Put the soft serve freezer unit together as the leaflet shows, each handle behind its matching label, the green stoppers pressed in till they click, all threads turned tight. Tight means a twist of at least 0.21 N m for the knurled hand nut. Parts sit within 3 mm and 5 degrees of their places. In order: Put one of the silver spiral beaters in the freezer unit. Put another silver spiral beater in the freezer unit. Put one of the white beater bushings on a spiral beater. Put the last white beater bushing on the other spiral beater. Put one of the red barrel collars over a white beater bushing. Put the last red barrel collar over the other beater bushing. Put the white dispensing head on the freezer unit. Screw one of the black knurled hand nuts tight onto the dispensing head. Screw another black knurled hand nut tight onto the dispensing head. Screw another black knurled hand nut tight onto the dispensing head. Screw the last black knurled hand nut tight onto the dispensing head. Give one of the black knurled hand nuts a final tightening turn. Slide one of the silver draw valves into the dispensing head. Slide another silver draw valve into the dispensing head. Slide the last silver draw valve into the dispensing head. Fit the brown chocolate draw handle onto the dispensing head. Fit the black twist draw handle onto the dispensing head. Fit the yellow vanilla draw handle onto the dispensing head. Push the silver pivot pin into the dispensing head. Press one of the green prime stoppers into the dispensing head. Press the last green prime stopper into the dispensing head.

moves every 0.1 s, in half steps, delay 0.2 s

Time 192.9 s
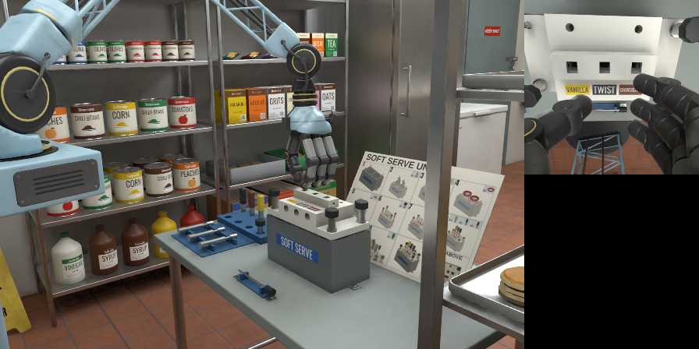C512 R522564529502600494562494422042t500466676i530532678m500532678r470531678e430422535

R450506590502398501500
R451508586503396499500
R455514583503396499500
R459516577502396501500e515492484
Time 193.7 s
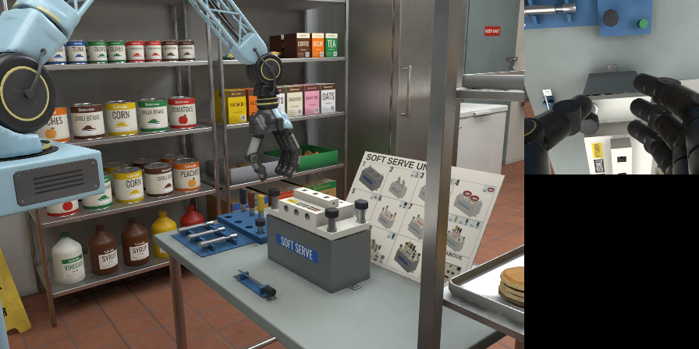C512 R502569566506600501583494556042t500466676i530532678m500532678r470531678e427415529

R476542546501396503500
R478544541504396501500
R482550536502396501500
R487554529501398503500e562540496
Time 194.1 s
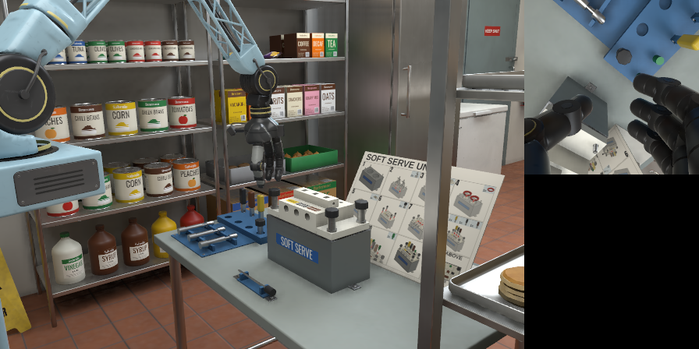C512 R496577577502600504523495597042t500466676i530532678m500532678r470531678e437419527

R489560522501398503500e563546499
R492560516501402503500e562548496
R495556509502414501500
R498544506502434501500
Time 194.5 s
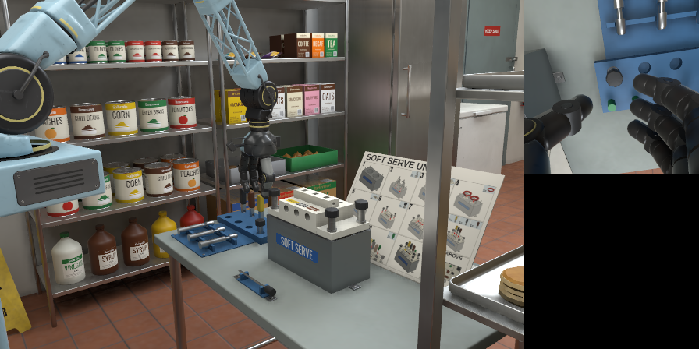C512 R493588584497600504451495587042t500466676i530532678m500532678r470531678e449427526

R499532502500454500500
R502518501500472500500
R497510501
hold
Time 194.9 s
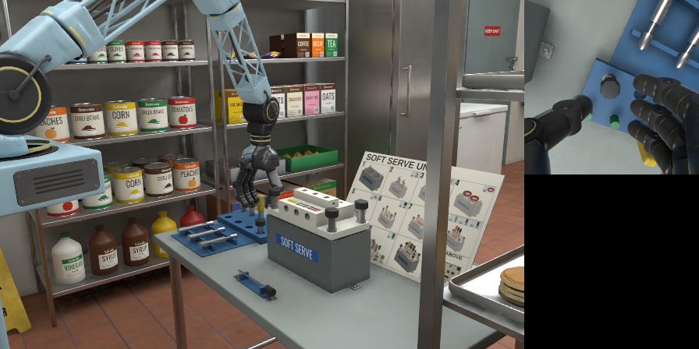C512 R492597585495600503415494553042t500466676i530532678m500532678r470531678e458435525

hold
hold
R502516501500500500500
R502534501500498500500
